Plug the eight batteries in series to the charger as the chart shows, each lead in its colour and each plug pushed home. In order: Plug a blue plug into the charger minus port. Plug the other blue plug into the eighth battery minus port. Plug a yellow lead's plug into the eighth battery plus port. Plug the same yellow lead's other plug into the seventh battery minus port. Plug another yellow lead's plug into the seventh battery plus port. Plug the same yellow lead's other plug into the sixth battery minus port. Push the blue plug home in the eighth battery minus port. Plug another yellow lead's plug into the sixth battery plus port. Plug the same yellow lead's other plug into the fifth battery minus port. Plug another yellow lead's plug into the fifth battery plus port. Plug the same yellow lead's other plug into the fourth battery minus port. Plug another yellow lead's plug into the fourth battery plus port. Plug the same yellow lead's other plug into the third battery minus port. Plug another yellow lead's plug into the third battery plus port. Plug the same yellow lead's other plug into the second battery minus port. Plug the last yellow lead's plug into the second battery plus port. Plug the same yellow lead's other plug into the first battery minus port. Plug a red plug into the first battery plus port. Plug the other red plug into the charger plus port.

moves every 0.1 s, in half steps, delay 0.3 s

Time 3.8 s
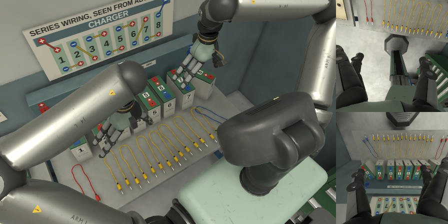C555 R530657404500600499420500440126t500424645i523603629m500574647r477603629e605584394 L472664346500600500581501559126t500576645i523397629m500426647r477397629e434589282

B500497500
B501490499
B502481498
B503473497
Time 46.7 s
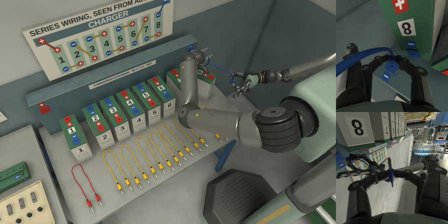C555 R588743471402500478522500402009t500484628i523578645m500511630r477578645e715688469 L545741509512572569418546466010t500515645i523416643m500488646r477416643e525698385

hold
R497498497 L498498496
hold
hold
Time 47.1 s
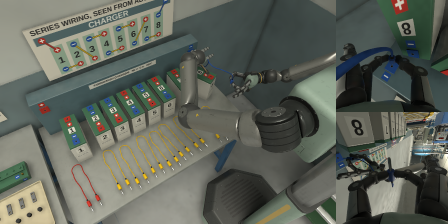C555 R588743471402500478522500402009t500484628i523578645m500511630r477578645e715689469 L545741509512572569418546466010t500515645i523413641m500488646r477413641e525698384

hold
L496500510503498503500
L492502523504498504500
L493502526503498503500
L491500522504498501500
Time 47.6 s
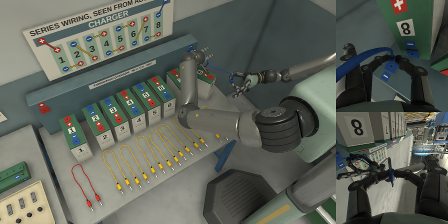C555 R588743471402500478522500402009t500484628i523578645m500511630r477578645e715689470 L545741509512572569418546466010t500515645i523413641m500488646r477413641e525698384

L489498517503498500500
L489498515
L489496517
L488496522501502501500
